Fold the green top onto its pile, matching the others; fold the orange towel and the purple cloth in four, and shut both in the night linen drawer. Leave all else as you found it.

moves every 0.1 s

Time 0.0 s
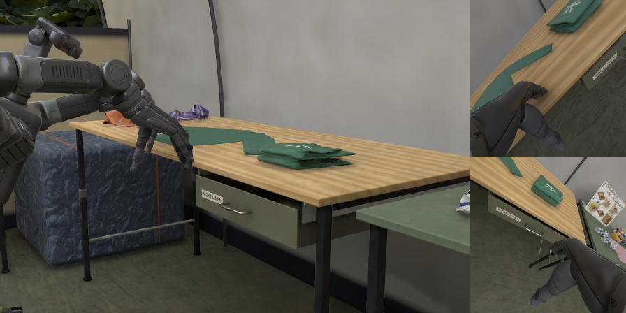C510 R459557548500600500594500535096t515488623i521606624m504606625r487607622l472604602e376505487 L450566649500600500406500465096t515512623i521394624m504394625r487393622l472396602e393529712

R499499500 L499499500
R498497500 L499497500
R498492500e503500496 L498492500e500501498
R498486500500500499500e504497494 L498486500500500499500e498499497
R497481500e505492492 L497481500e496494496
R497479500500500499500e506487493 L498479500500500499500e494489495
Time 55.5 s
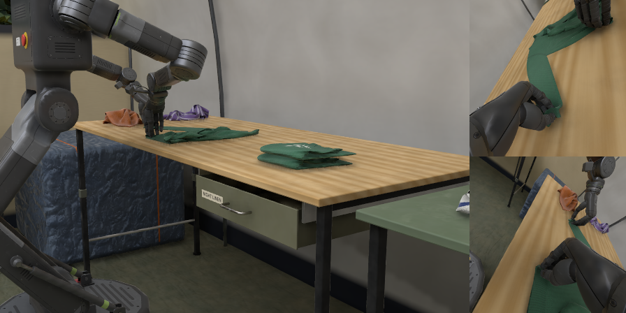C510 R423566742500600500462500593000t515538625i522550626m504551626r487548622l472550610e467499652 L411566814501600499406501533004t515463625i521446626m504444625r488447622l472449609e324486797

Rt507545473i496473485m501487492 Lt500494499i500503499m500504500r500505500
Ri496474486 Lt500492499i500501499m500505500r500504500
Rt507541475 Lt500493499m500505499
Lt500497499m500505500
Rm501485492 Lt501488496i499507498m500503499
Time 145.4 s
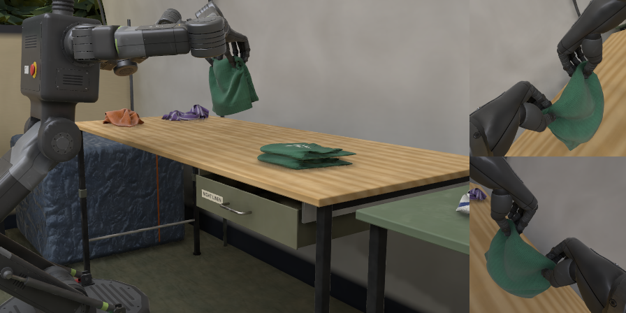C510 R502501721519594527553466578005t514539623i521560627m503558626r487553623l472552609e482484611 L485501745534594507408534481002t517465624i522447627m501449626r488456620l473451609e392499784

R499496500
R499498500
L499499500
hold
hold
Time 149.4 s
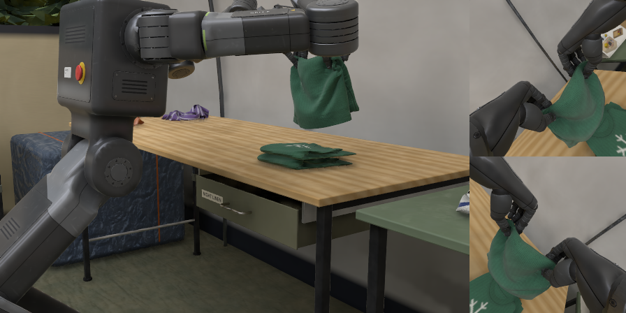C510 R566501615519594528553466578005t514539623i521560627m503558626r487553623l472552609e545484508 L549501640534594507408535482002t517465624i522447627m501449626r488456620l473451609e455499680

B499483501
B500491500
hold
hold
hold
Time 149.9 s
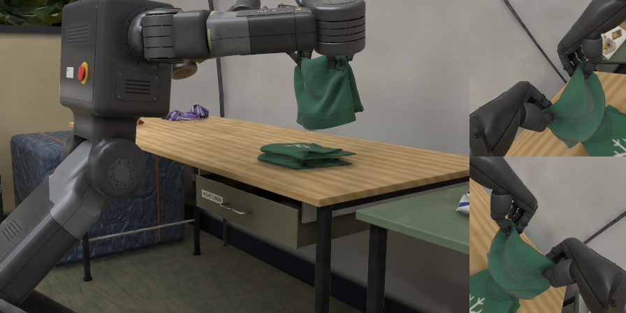C510 R567501613519594528553466578005t514539623i521560627m503558626r487553623l472552609e548484504 L551501638534594507408535481002t517465624i522447627m501449626r488456620l473451609e458499677

hold
hold
R499499499
L498499501
hold
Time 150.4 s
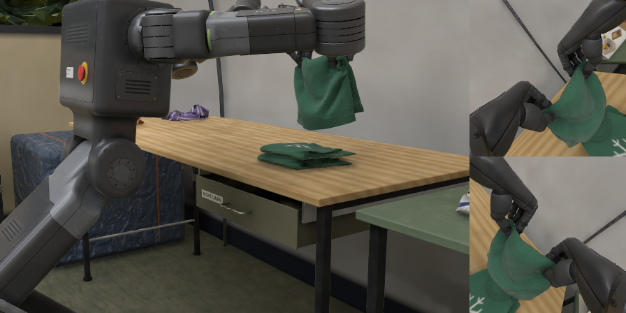C510 R567501613519594528553466578005t514539623i521560627m503558626r487553623l472552609e548484503 L551501637534594507408535482002t517465624i522447627m501449626r488456620l473451609e458499676

R498498501
hold
hold
hold
hold
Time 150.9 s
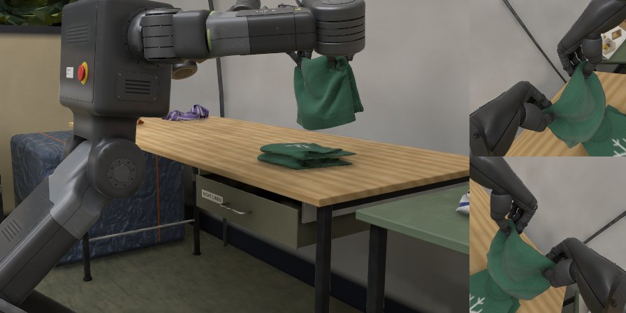C510 R567501613519594528553466578005t514539623i521560627m503558626r487553623l472552609e548484503 L551501637534594507408535481002t517465624i522447627m501449626r488456620l473451609e458499676

hold
hold
hold
hold
hold
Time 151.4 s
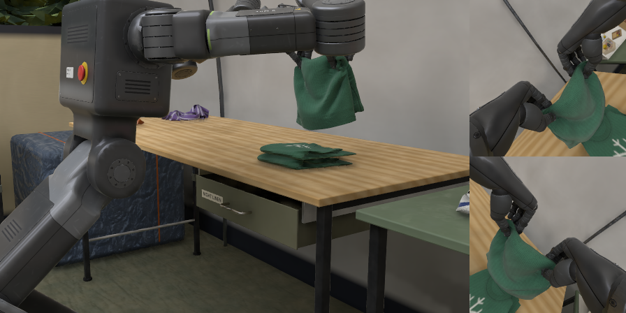C510 R567501613519594528553466578005t514539623i521560627m503558626r487553623l472552609e548484503 L551501637534594507408535481002t517465624i522447627m501449626r488456620l473451609e458499676

hold
hold
R503500501 L503500502
R507502503 L508502503
R510503504 L510503504
R510503504 L510503504
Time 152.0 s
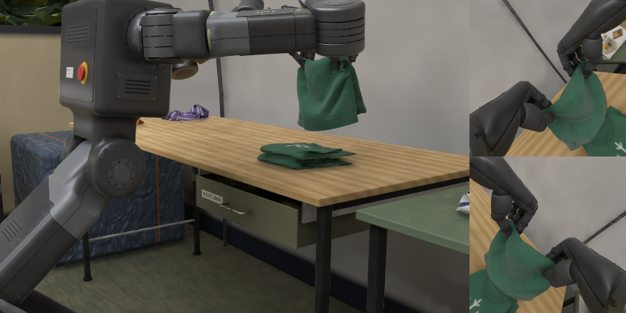C510 R570502614519594528553466578005t514539623i521560627m503558626r487553623l472552609e548484504 L554502638534594507408534481002t517465624i522447627m501449626r488456620l473451609e459499676

R509503504 L509502504
R508502503 L508503504
R509502503 L509502504
R509502503 L509502504
R510503504 L509502505
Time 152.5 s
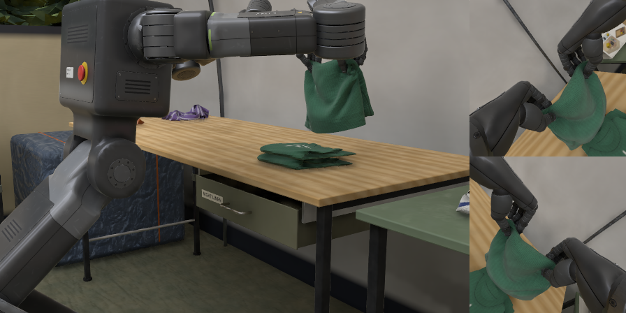C510 R576504616519594528553466578005t514539623i521560627m503558626r487553623l472552609e548486506 L559504640534594507408534482002t517465624i522447627m501449626r488456620l473451609e461500674

R509502504 L509503505
R509502504 L509503505500500500500
R508503503501501500500 L508503503
R504505502 L504505501
R500507500501501499500 L500508500
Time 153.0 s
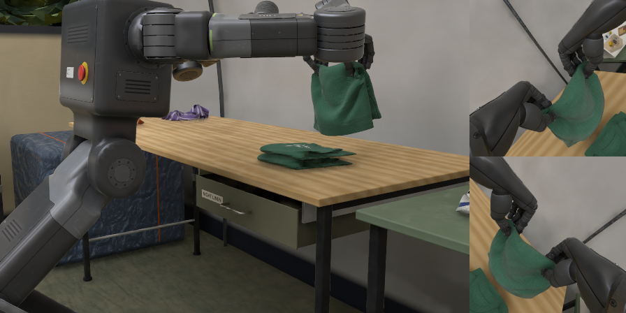C510 R580507617519594528554466577005t514539623i521560627m503558626r487553623l472552609e549487508 L564507642533594507408534482002t517465624i522447627m501449626r488456620l473451609e462501672

R497508499 L497509500500500499500
R496510498501500499500 L496509500
R497510499 L496510499500500499500
R496509499 L496509499501500499500
R494507497501500499500 L494507497501500498500
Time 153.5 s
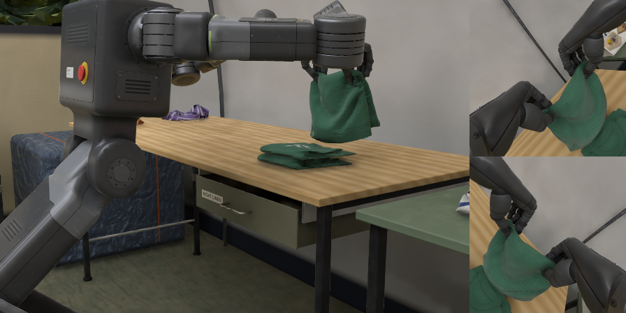C510 R580512617520593530553464577005t514539623i521560627m503558626r487553623l472552609e548490506 L563512642535594507408535482002t517465624i522447627m501449626r488456620l473451609e461505673

R491505495 L491505496
R490504494501500499500m502485493e498501491 L489505494500500498500
R489503494502500499500 L489504495500500498500
R489504494 L489505495500500498500
R489504495501500499500i499471486r501496499 L490504495e495504504
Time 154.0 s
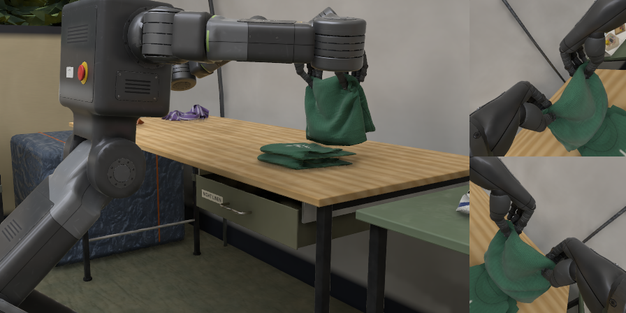C510 R575515614522592532552461576005t514539623i521560627m503558626r486553623l472552609e547492501 L559515639538592508409539482002t517465624i522447627m501449626r488455620l473451609e457509674

R490504495501500499500t507541476 L490504494500500498500e495503503
R490504494502500499500 L490504494
R490504494502500498500l501499500 L489505494501500498500
R489506494 L489506494501500498500
R489506494501500499500 L489506495500500498500
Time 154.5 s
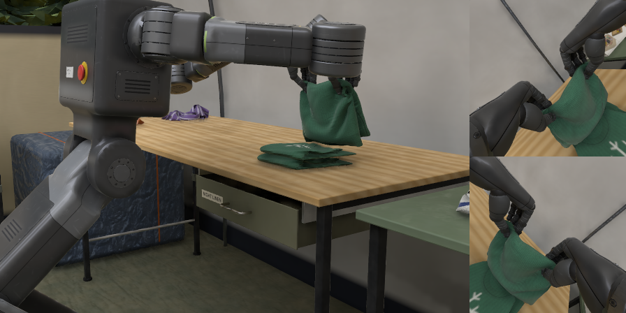C510 R571518611524591534551458575005t514539623i520560627m503558626r487553623l473552609e546494497 L554518636541591509411542483002t517465624i522447627m501449626r488455620l473451609e455511675

R490506494502501499500r502491496 L489506495500500498500
R489506495502500499500 L489506495i496530484
R489506494502500499500 L489506494500500498500
R490506494 L489507494500500498500
R490506494501500499500 L490507494501500498500m504515492
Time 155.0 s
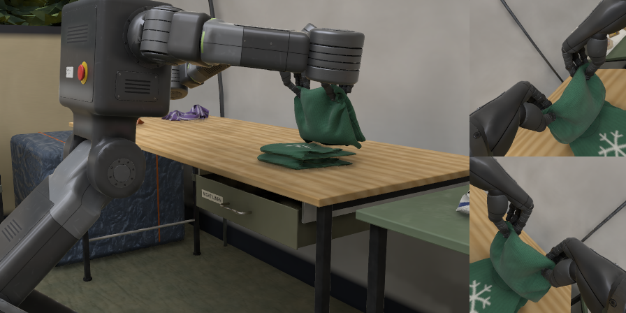C510 R566522608525589537551455574005t514539624i520561627m503558626r487551623l473551609e544497493 L549522633544590509412545483002t517465624i522446627m501449626r488455620l473451609e451516676

R490506494502500498500 L490506495501499498500
R490506494 L490505495500500498500
R493504497i499470486 L493503497
L496501499500500499500
hold
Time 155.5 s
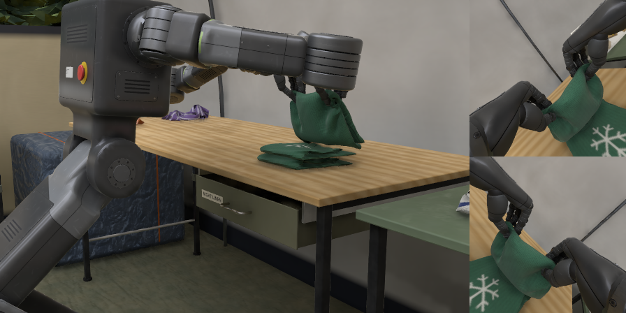C510 R563525606526588539550453573005t514539624i521561627m503558626r487551622l473551609e543500490 L546525631546588509413547483002t517465624i522446627m504448627r488456620l473451609e449519676

hold
L499498500
hold
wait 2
R495502498501501499500 L495502498
R491505496 L492505496500500499500
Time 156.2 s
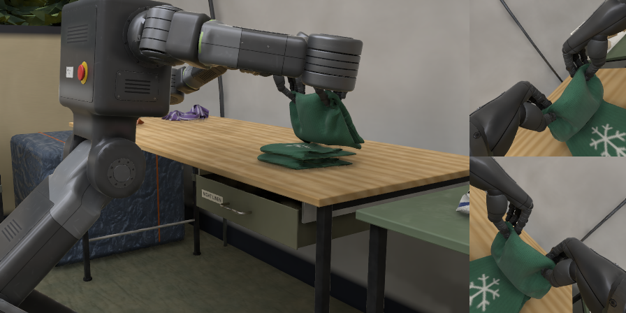C510 R562526605527588539550452572005t514539624i521561627m503558626r487551622l473551609e542500490 L545526630546588509413547483002t517465624i522446627m504448627r488456620l473451609e449519676

R489507494502500499500 L490508495500500498500
R490507494 L490508495500500498500e494506502
R490507495501500499500 L490508495500500498500
R491507496501500499500e497502495 L490507496
R490507495501500499500 L490507496500500499500
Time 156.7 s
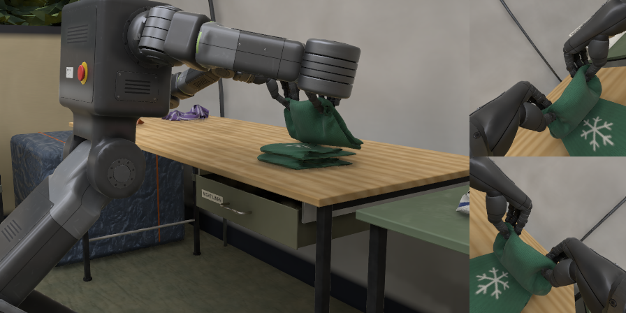C510 R557530602528587541549450571005t514539623i521561627m503558626r487551622l473551609e541503487 L541530627549587509415550483002t517465624i522446627m504448627r488456620l473451609e446523676

R490507494501500499500 L490507496501500498500
R490508495502500499500 L490508495
R490507495 L490508495500500498500
R490508495501500499500 L490507495
R490507495501500498500 L490507495500500498500
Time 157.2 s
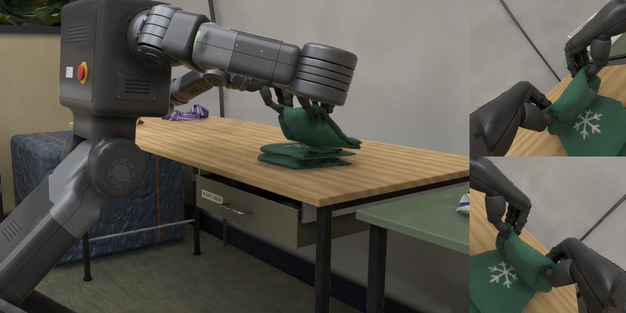C510 R553534600529585543548448570005t514539623i521561627m503558626r487551622l473551609e538505483 L537534625551585510416552483002t517465624i522446627m504448627r488456620l473451609e443527675

R491507495502501498500 L491508495
R491507495 L491508495501500498500
R492508496501500499500 L491507496501500498500
R492508496502500499500 L491508496500500498500
R491508496502500499500 L491508496500500498500
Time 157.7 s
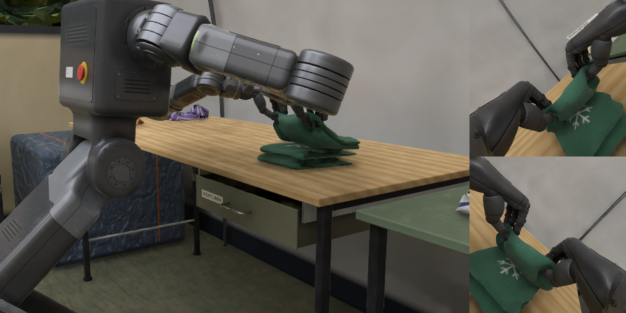C510 R549539597532583546548444568005t514539623i521561627m503558626r487551622l473551609e536508480 L533539622554584511418555484002t517465624i522446627m504448627r488456620l473451609e439531674

R491507495502500499500 L492507496500500498500
R492508495 L492508496500500498500e495506499
R492508495501500499500 L492508495501500498500e495506499
R491508496502500498500 L491508495501500498500e494507498
R491507496 L491507495500500498500e493507497
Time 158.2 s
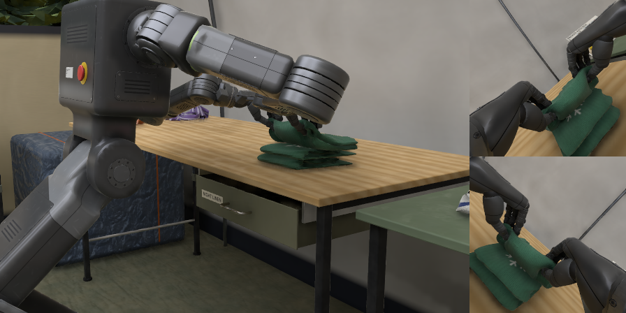C510 R545543595533581548546441567005t515540623i521561627m503558626r487551622l473551609e533511478 L529543620557582512420558484002t517464624i522446627m504448627r488456620l473451609e436535673

R492507496502500499500 L492508496500500498500e493507498
R493506496 L492507497500500498500
R493507496501500499500 L493507497500500498500
R493507497501500499500 L493507497500500498500
R493507497502500499500 L493507496
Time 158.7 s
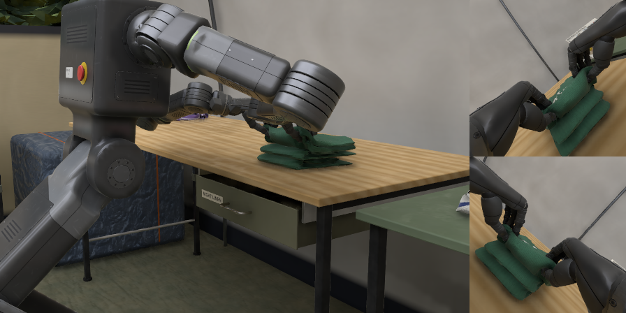C510 R542547593534579550545439565005t515540623i521561627m503558626r487551622l473551609e531514476 L526547618559580512422560484002t517464624i522446627m504448627r488456620l473451609e432539672

R493506497 L493506497501500498500
R495503497
L498501500
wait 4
L499500501
hold
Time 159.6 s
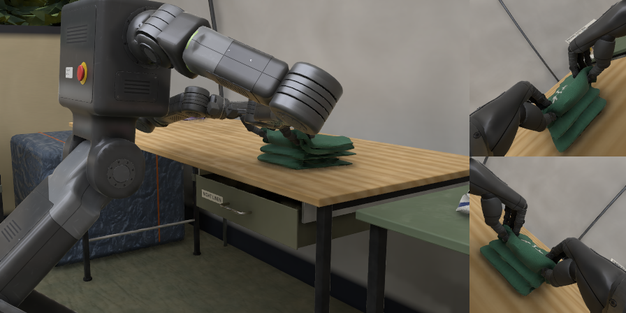C510 R541549592535579551545439565005t515540623i521561627m503558626r487551622l473551609e530515475 L525549617560579512423562485002t517464624i522446627m504448627r488456620l473451609e431540672

hold
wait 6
R499499501500500499500t506540477r501494497 L499498500499499500500t504457476i496530484
Rt504527487i499481492m502494496r500502499l498507501 L498497499t502470486i498518492m501506495r499493501l498493501
R499497500t501498499i500502498m501509499r499518501l498519502 L497496499t499498498i499495499m500489498r498480503l497480502
R499496499t500476501i501516498m501517499r500527499l500527500 L497496500t498520501i499480500m500477499r498471502l499473500
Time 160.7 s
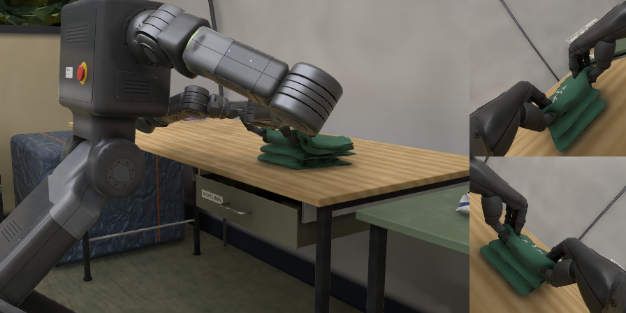C510 R541549592535579551545438565008t515540623i520562626m504562626r487557623l471560611e530515475 L524548617560579512423561484005t517463624i522443627m504444626r487448622l470442611e431541671

R499495499t500473501i501518499m500516499r501523499 L498496500t498525500i498476498m500480499r500477500
R498495500t500476500i501516499m500514499 L498495500t498522500i499479498m500482500r501489499l501489499
R498495500t500491500i500506500m500506500l501505499 L498495500t499508500i500491499m500492500r501491499l502493499
R498495499t500499500i500501500r500501500 L497495500t500501500i500499500m500497500
R498495498i500498500 L497496500t500498500r500496500
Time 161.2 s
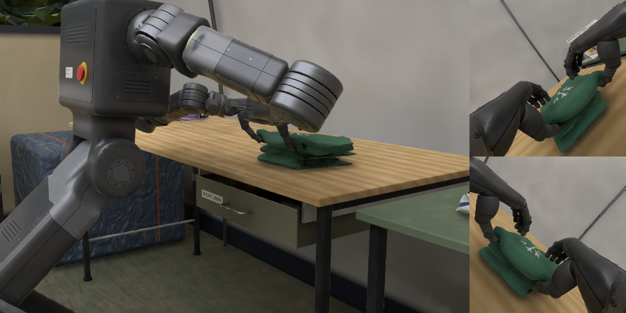C510 R541547591535579551544438565053t515512624i521581625m504580625r488580622l473581609e530514474 L523547617560579512423561484053t515487624i521419625m504420625r488421621l472419609e431540671

R498495498 L497495500
R498496498499500500500i500499500 L497495501500500501500
R498495498498500501500 L496495501500500502500
R499493498497499502500 L496493501499501503500e504492505
R499490497497499502500 L496490502499502504500
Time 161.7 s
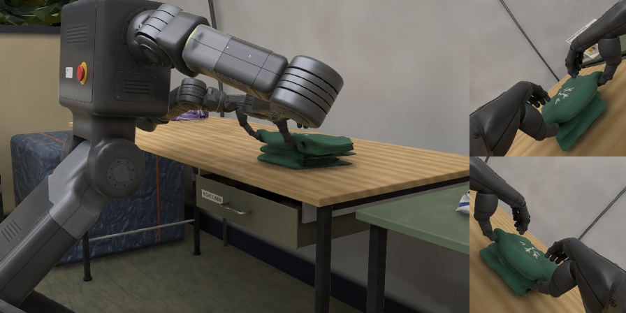C510 R540545590534580549545440566051t515514624i521579625m504580625r488580622l473582609e530511473 L522544617558580512421559484050t515486624i521421625m504420625r487420622l473418609e432539672

R499488496497498502500 L496488502499502504500
R499488496496497502500 L495488502499502504500
R500488496496497502500 L495488502499503504500
R499488497497498502500 L496488502500503504500
R499488497497498502500 L496489503500502504500
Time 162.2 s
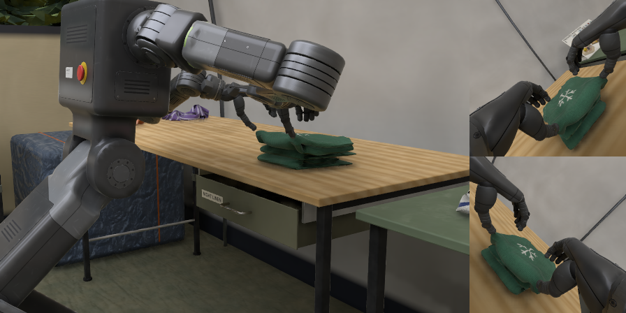C510 R540539587529584545544446572051t515514624i521579625m504580625r488580622l473582609e530505470 L520539617553585508416553487050t515486624i521421625m504420625r487420622l473418609e434534676

R499488497497498502500 L496489503499502504500
R499492498497498502500 L496493502
L498496501
R499499500500500500500
hold
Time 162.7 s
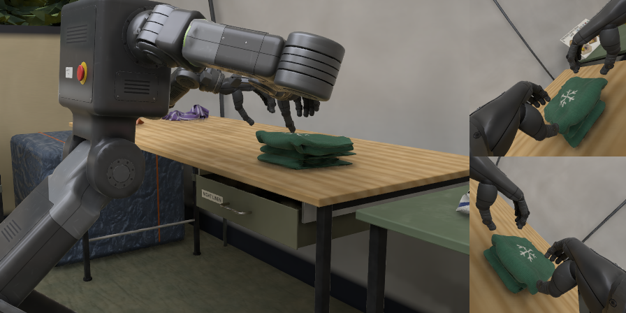C510 R540536586526586543544450575051t515514624i521579625m504580625r488580622l473582609e530502469 L519536618550587506414550488050t515486624i521421625m504420625r487420622l473418609e435531677

hold
hold
R503487495494499503500 L496486505500502506500
R506473490489497506500 L492473511499503512500e512468514
R508464487487496507500 L490465514499504515500
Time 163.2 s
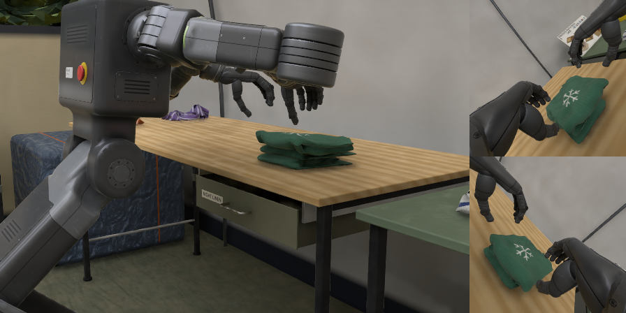C510 R542530583521591535544459580051t515514624i521579625m504580625r488580622l473582609e530497468 L517529621540591504409540490050t515486624i521421625m504420625r487420622l473418609e437525680

R506466487487496507500e501476498 L489467513499504516500
R506467487486497508500 L489467513499504516500
R506467487486497508500 L490467513499504515500
R505467487486496508500 L490467512499504515500
R504469488487496507500 L490469511499504514500
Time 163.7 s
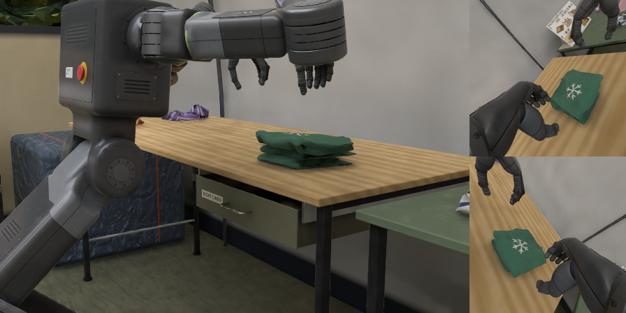C510 R545513575507599513543486589051t515514624i521579625m504580625r488580622l473582609e532488470 L511513627515599501401515496050t515486624i521421625m504420625r487420622l473418609e442507685

R502480492492497505500 L493480507500503510500
R500491497 L496492503500501504500
hold
hold
hold
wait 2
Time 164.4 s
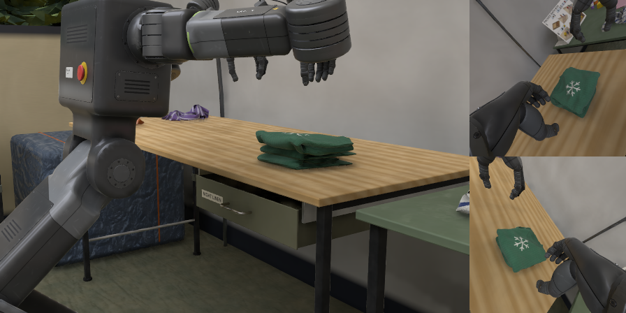C510 R546510574504600508541491591051t515514624i521579625m504580625r488580622l473582609e534486472 L510510628509600500400509498050t515486624i521421625m504420625r487420622l473418609e443503685

R498500501
hold
hold
hold
B498501500
B491504500
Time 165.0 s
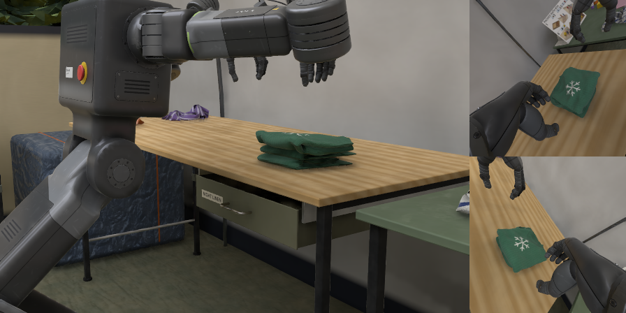C510 R545510574504600508541491591051t515514624i521579625m504580625r488580622l473582609e534486472 L510510628509600500400509498050t515486624i521421625m504420625r487420622l473418609e443503685

B482509500
B471514500
B462518500
R495497500 B455521500
B449524500
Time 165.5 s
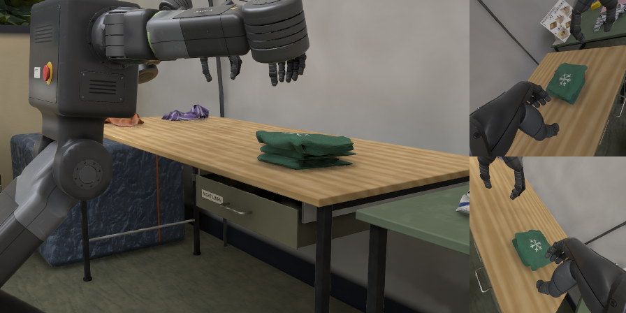C510 R524510571504600508541491591051t515514624i521579625m504580625r488580622l473582609e516486470 L488510625509600500400509498050t515486624i521421625m504420625r487420622l473418609e425502683

B443526500
B439528500
B438529500
B438529500
B439528500
